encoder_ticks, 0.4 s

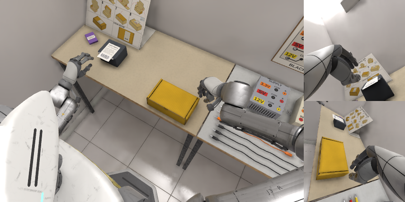R joints 96 64 -120 118 45 -15 53, 610 -141 972, 4 2 -100, 58 81 4, 12, tips 16 37 134, 24 64 136, 6 65 135, -11 65 131. L joints -21 13 7 117 -12 6 28, 506 422 948, 91 5 -41, -41 -2 -91, 26, tips 15 -29 134, 25 -71 135, 7 -72 135, -11 -43 71. Torso joints 755. Base. Camera 122 -209 1751, 40 28 -88, 55 -84 -2
3139,2771,683,3391,2555,1881,2649,12,16,37,134,24,64,136,6,65,135,-11,65,131,1808,2195,2128,3383,1911,2113,2369,26,15,-29,134,25,-71,135,7,-72,135,-11,-43,71,755,0,0,2048

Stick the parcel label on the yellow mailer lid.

3138,2770,683,3388,2556,1883,2648,12,17,36,135,24,64,136,6,65,136,-11,65,131,1827,2173,2132,3339,1912,2146,2351,26,16,-30,134,25,-71,135,7,-71,135,-11,-44,71,755,0,0,2048
